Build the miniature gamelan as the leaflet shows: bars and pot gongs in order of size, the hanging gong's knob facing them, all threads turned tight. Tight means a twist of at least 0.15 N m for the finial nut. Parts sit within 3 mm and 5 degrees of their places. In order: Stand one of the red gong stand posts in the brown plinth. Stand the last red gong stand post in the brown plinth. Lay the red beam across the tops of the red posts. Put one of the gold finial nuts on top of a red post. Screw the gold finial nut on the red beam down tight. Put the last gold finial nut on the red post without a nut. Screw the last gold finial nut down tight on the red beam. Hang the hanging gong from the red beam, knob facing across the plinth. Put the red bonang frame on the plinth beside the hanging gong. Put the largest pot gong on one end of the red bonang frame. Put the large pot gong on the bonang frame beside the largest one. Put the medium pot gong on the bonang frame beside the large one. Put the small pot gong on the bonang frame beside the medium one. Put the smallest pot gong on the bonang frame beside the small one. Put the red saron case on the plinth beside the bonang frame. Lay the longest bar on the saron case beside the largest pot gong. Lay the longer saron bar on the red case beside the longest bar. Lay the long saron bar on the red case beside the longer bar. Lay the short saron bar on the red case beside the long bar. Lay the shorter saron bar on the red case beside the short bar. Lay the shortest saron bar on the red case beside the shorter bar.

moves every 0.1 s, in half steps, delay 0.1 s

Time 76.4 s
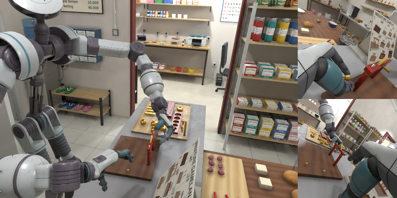C524 R476656415532588535559452565119t521486652i530630654m506630654e339637397 L523672498456557431416500554007t522462653i524426655m509445579e484580634

L476494546t502493498
L465492553501500498500
L459492544508500495500
L459492529518500487500t501491498i501508497
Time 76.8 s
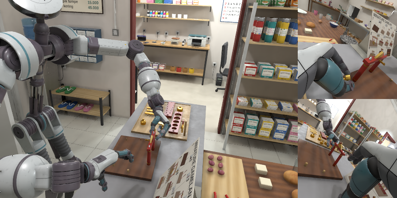C524 R476656415532588535559452565119t521486652i530630654m506630654e339637397 L516671509457560432415500553007t524462653i524426655m509445579e479577646

L463490512526500482500t501490498i501510497
L467492502531500480500t501488498i502511497
L468492499533500481500t501487497i502512496
L467496498533500481500t501486496i502514495m500499499
